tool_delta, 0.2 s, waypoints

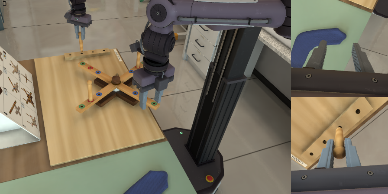R -267 725 1249, 0 100 0, -95 0 30, 18. L 63 554 608, 0 100 0, 82 0 57, 44. Base. Camera 1674, 6 66 75, 100 -9 0

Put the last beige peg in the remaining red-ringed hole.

R512490463500501500482 L500500500500499499500 B500500500
